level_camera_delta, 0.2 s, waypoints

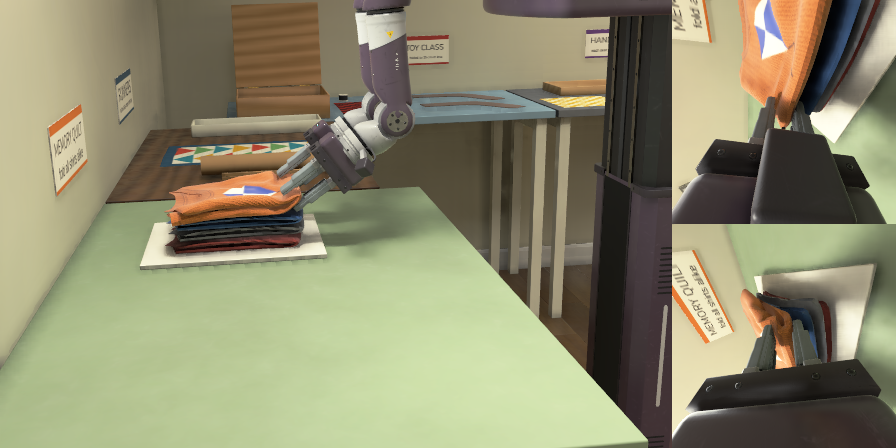R -102 357 1580, -81 58 -10, 58 81 7, 27. L -86 356 1432, -81 58 -10, 57 82 6, 26. Base. Camera 456, -1 27 96, 100 3 0

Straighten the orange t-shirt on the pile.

R517498503500501501500 L517499502500500502500 B500499500
